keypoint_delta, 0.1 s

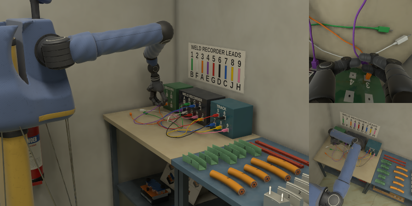R 25 682 2461, 15 98 13, -68 0 74, 0, tips 0 -10 158, 15 5 160, -15 14 157. Base. Camera 739, 0 26 97, 100 2 0

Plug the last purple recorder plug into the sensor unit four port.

R475502494502500488500501498t500508495i500491496m500497499 B500500500
